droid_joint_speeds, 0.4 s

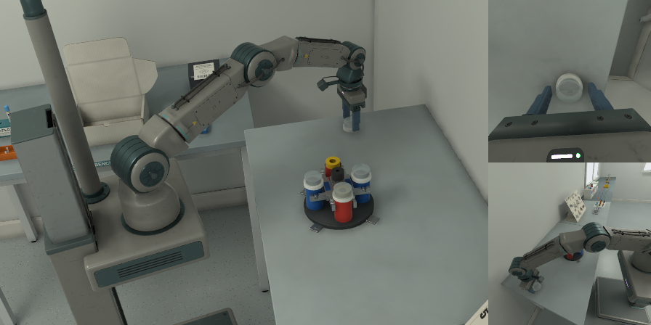R joints -20 66 -2 48 3 66 21, 719 231 876, 0 0 -100, 6 100 0, 66. Torso joints 535. Base. Camera 30 -1281 1976, 17 78 -60, 95 -30 -11

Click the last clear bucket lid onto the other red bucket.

[0.00, 0.00, 0.00, 0.01, 0.00, -0.01, 0.00, 0.77, 0.000, 0.000, 0.000, 0.000]
